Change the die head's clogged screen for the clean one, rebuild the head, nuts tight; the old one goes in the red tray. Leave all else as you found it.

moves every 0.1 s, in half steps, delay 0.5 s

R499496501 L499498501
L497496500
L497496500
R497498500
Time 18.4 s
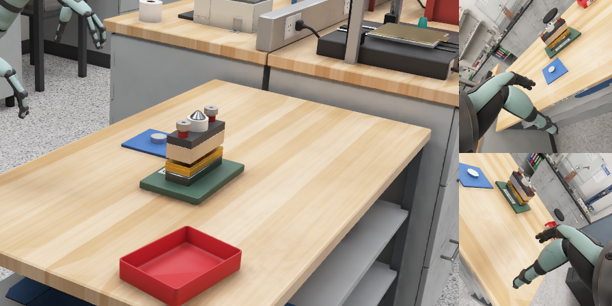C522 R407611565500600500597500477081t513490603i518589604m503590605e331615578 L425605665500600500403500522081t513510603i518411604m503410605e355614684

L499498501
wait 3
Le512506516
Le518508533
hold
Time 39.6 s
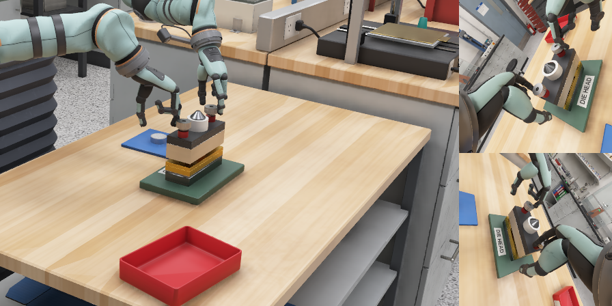C522 R477618579501600500598499518027t513510605i514564605m506536562e384578553 L502618612500600500446500584033t513491605i511425604m506464562e461586700

R522498520i500511500 L477498481
R514498529i500510500 L489500476
R504498537i501506500 L498500476i501497501
R490496532i502501500 L508500477i501494501
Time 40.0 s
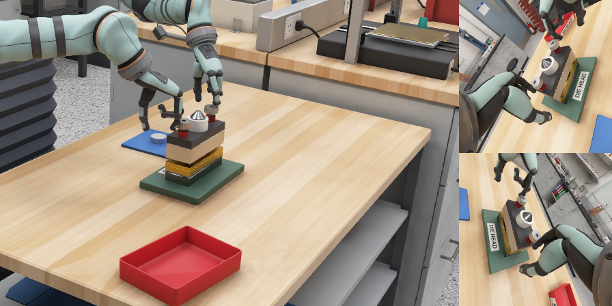C522 R481618575500600500599500517025t513510605i512559605m506536562e387577554 L498618616500600500445500583030t513491605i511432605m506464562e460588704

R480496525i503497500 L518500481i500492501
R475498510i502495500 L525500488i499489501
R473498500i501494500 L530498497i499489500
R476498491i500493501 L530498511i498489500
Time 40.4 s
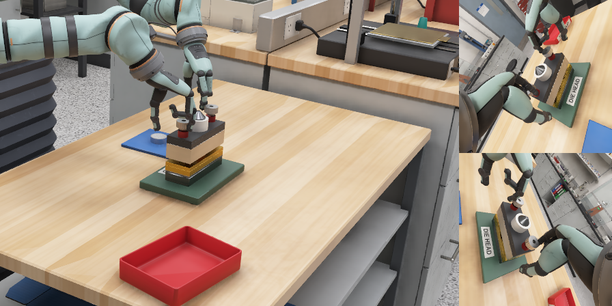C522 R485618578500600500599500517032t513510605i510574605m506536562e391577557 L494618611500600500445500584027t513491605i514439605m505464562e460588700

R479498484i499492500 L524498522i497496499
R486498477i499492500 L513496528
R494498471 L498496528i497503500
R506498470i498498500 L487498523i498504500
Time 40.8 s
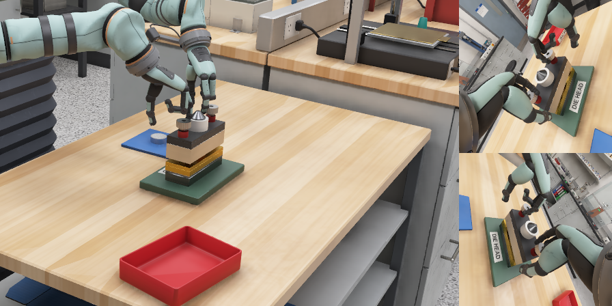C522 R481618583501600500598499517033t513510605i514575605m506536562e388578555 L497618608499600500446500584029t513490605i516433606m506464562e460585696

R516500477 L481498518i499506500
R525500488i497504500 L474498511i501508500
R528498499i497507500 L470498503i502508500
R527498512i497512501 L471498490i502505500
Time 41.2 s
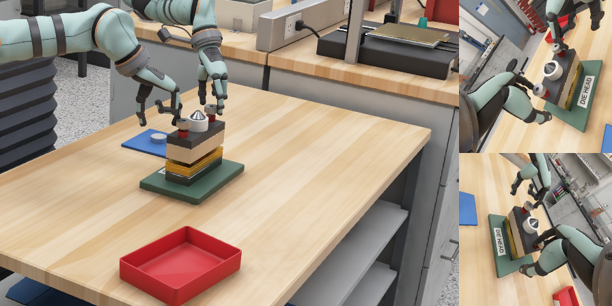C522 R478618579501600500598499518028t513510605i515565605m506536562e384578552 L502618612500600500446500584033t513490605i513425605m506464562e461585700

R524498522i498514501 L478498483i502502500
R515498530i499512500 L489500476
R504498537 L497500473i502496501
R491496530i502501500 L508500477i501493501
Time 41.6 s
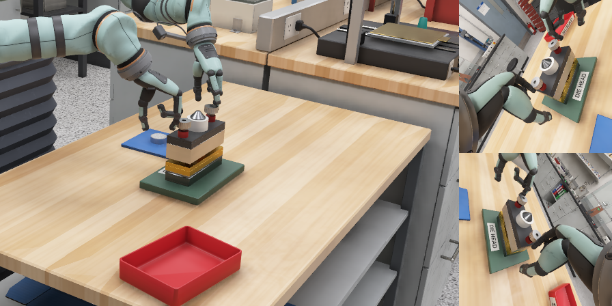C522 R481618575500600500598500517024t513510605i513558605m506536562e387577554 L498618616500600500445500583031t513491605i511431605m506464562e460588704

R481496521i502497500 L518500481i500491501
R475498510i502495500 L525500488i499489501
R476500502i501493500 L529498494i499488501
R486498501i500491500 L523498502i498488500
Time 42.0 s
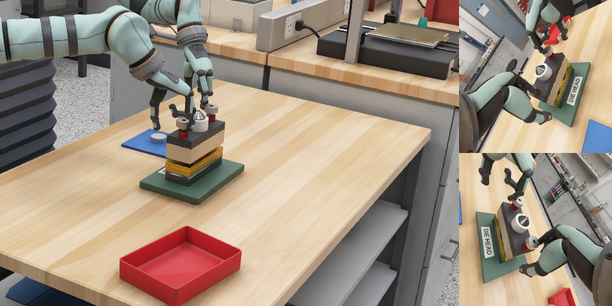C522 R485618579500600500599500517033t513510605i510575605m506536562e391577557 L494618611500600500445500584026t513490605i513439604m506464562e460588700

Ri500489500 Li497495499
Ri499491500 Li497500499
R496496499i499493500 Li499504500
Ri499495500 Li500505500
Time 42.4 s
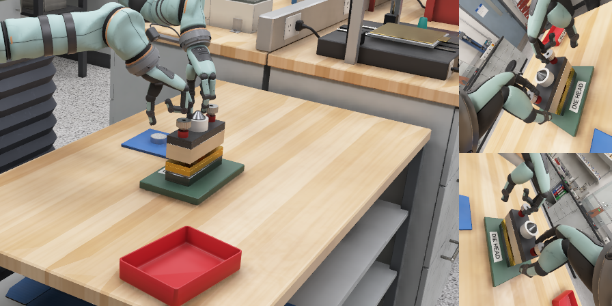C522 R481618583501600500598499517034t513510605i513577605m506536562e388578555 L497618608499600500446500584029t513490605i516434606m506464562e460585695

Ri499497500 Li500505500
Ri499498500 Li500506500
Ri499500500 Li500506500
R496498496 L499496504i501506500
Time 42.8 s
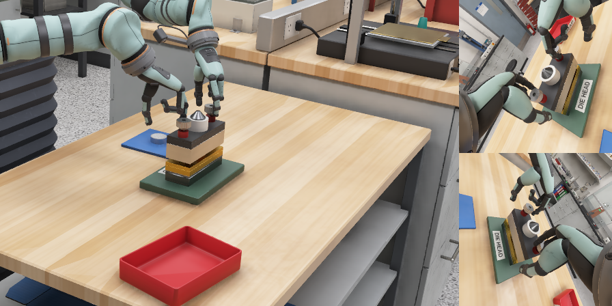C522 R480618583500600500598500517029t513510605i513567605m506536562e387578555 L500618608500600500446500584033t513491605i512426605m506464562e461585696

R487498491i498501501 L505496510i501506500
R481498482i498502501 L512498516i501507500
R488498475i498502500 L510498525i500508500
R496498472 L500498530i500509500
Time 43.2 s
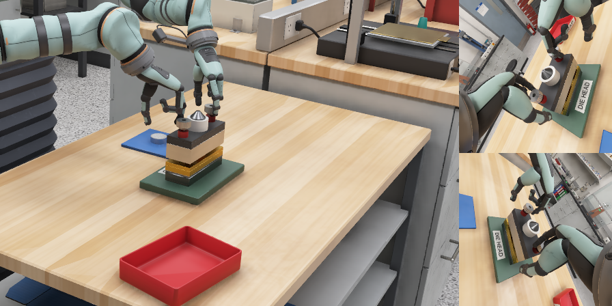C522 R480618583500600500598500518028t513510605i513565605m506536562e387578555 L500618608500600500446500584032t513491605i512428605m506464562e460585695

R508498477i498503499 L487498529i500510500
R518496484 L478498526i501511500
R522496493i500505500 L472496515
R527496503i500507500 L469498504
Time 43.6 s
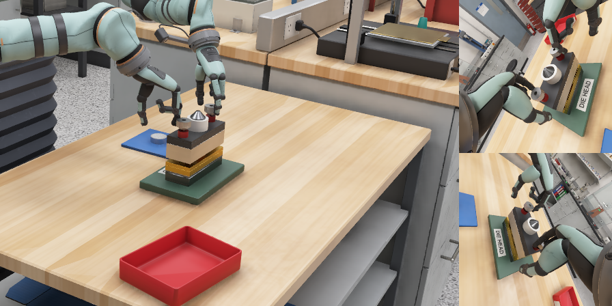C522 R477618580500600500598499518029t513510605i513566606m506536562e384578553 L502618610500600500446500584032t513491605i513428605m506464562e461585698

R525496512 L471498493i502502500
R521498522i501504500 L477500484i502499500
R513498528i502501500 L488498478i501497500
R500496530i502499500 L498498476i501495500
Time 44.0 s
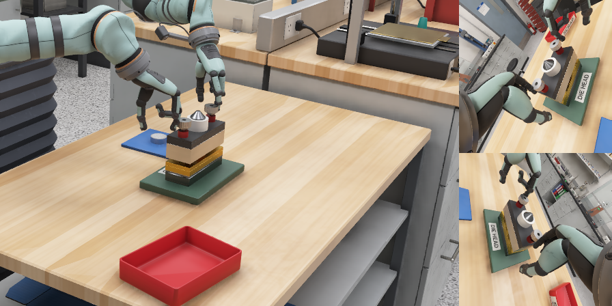C522 R480618575500600500599500517028t513510605i511565605m506536562e386577553 L499618615500600500445500584029t513491605i511435605m506464562e461587703

R488494525i502497500 L508498477i500493500
R481496518i502495500 L516498479i499491500
R475498510i501493500 L525498488i498490500
R473498500i500493500 L530498497i498489501
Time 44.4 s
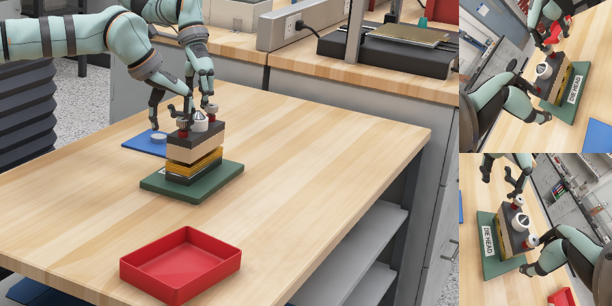C522 R485618577500600500599500517032t513510605i511573605m506536562e391577557 L494618613500600500445500584026t513490605i514440605m506464562e460588701

R474498490i499494500 L529498513i498491500
R479498484i499497500 L521498522i498498500
R486498479i498499500 L508496527
R496498475 L498496528i499502500
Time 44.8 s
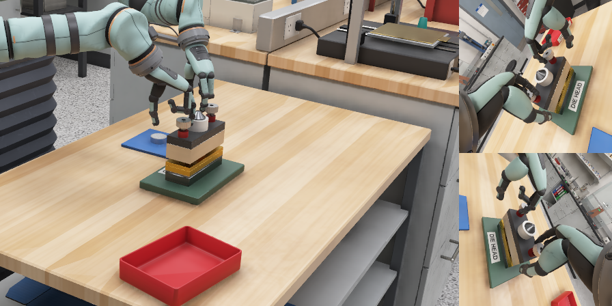C522 R481618583500600500598500517032t513510605i515572605m506536562e389578556 L497617607500600500446500584028t513490605i515436605m506464562e460585696

R506498476i498502501 L488498525i500504500
R519498479 L478498521i501505500
R533498487i498506500 L465498517i502506501
R544496500i499507500 L458500507i502506501
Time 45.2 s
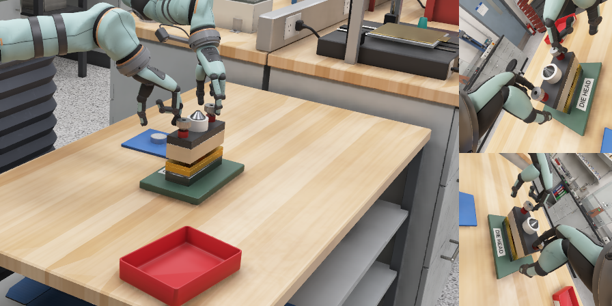C522 R477618579501600500598499518028t513510605i514565605m506536562e384578553 L502618611500600500446500584033t513491605i512426605m506464562e461585698

R543490524i500507500 L461498483
R536486538 L474496463i501501500
R518490528i501500500 L499496453
R505496510 L524496457i500499500
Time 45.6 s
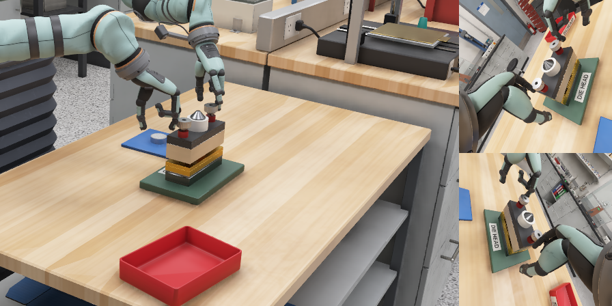C522 R481618575500600500599500517027t513510605i512564606m506536562e387577554 L498618616500600500445500584031t513491605i511431605m506464562e460588704

L543492471
L550488487
L532490497
R497496503
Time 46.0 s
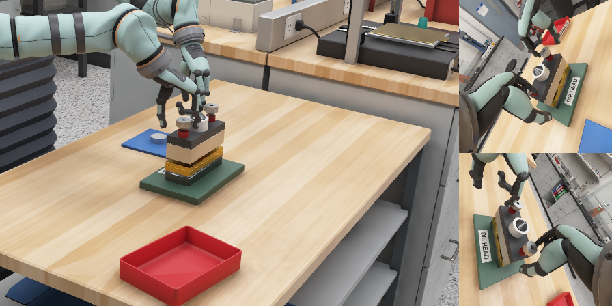C522 R489617580500600500599500517030t513510605i512570606m506536562e394575559 L493618610500600500445500584030t513491605i513433606m506464562e459587698

hold
hold
hold
hold
